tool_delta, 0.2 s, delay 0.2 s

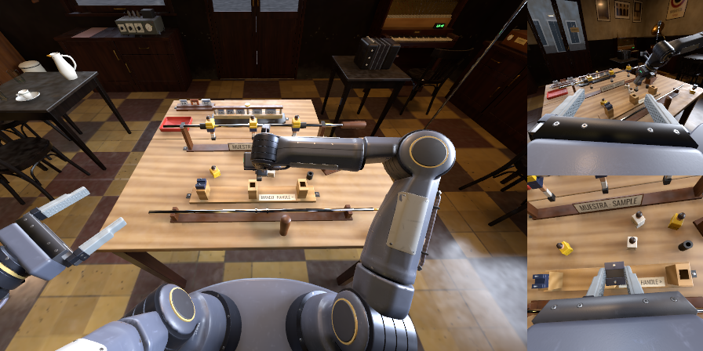R -13 504 460, -8 85 52, 100 7 4, 33. L -338 343 199, 51 12 85, 84 14 -53, 110. Base. Head 0 50. Camera 674, 0 77 64, 100 0 0

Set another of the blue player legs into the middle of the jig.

R481473508499501503490 L500500500500500500500 B500500500
